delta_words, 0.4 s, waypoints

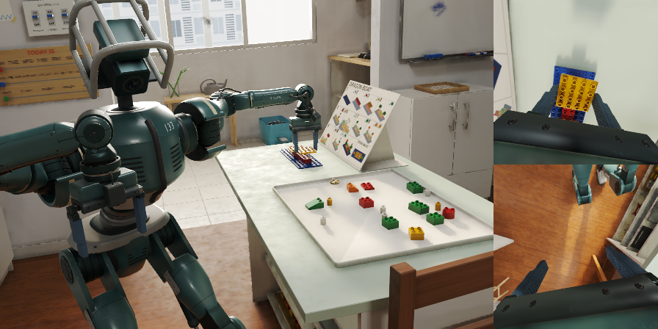R -275 376 776, 0 100 0, 72 0 70, 110. L 191 489 1672, 0 100 -2, -99 0 -15, 63. Base. Camera 558, -2 31 95, 100 7 0

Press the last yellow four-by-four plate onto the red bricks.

R right 0 L left 7 down 15 away 60 tipaway 1 ccw 3 close 10 B500500500
